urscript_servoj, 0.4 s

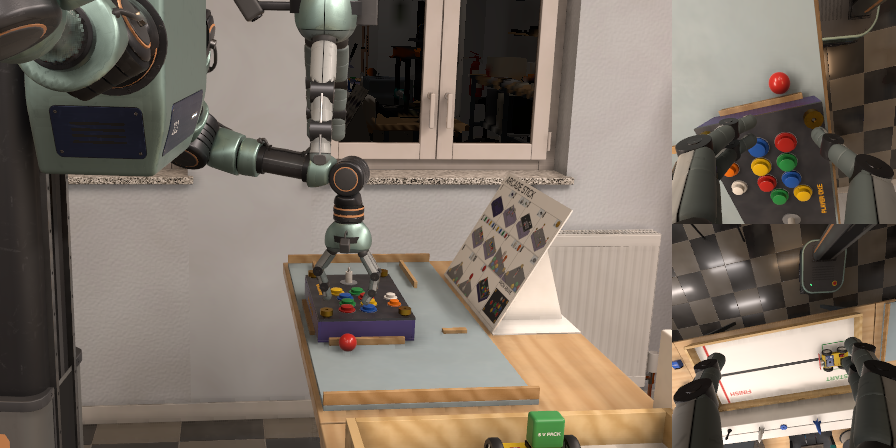R joints 28 98 125 -67 109 127, 330 -399 534, 0 0 -100, 0 100 0, 126, tips 0 -75 146, 12 74 147, -12 74 147. L joints -16 50 104 48 -83 3, 354 449 108, 1 1 -100, -99 13 -1, 60, tips 0 39 146, 12 -38 147, -12 -38 147. Torso joints 906. Base. Camera 357 -1232 649, -2 97 -23, 100 2 2
servoj([0.4935, 1.7034, 2.1875, -1.1712, 1.8970, 2.2200]) # right
rq_move(0) # right
set_thumb([0.000, -0.075, 0.146]) # right
set_index([0.012, 0.074, 0.147]) # right
set_middle([-0.012, 0.074, 0.147]) # right
servoj([-0.2835, 0.8788, 1.8161, 0.8331, -1.4407, 0.0591]) # left
rq_move(133) # left
set_thumb([0.000, 0.039, 0.146]) # left
set_index([0.012, -0.038, 0.147]) # left
set_middle([-0.012, -0.038, 0.147]) # left
set_torso([0.906])
set_base([0.000, 0.000, 0.0000])

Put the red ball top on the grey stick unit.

servoj([0.4878, 1.7142, 2.1881, -1.1666, 1.8860, 2.2169]) # right
servoj([-0.2384, 0.6492, 1.8296, 0.6257, -1.5374, 0.1564]) # left
set_middle([-0.012, -0.039, 0.146]) # left
set_base([0.000, 0.000, -0.0001])
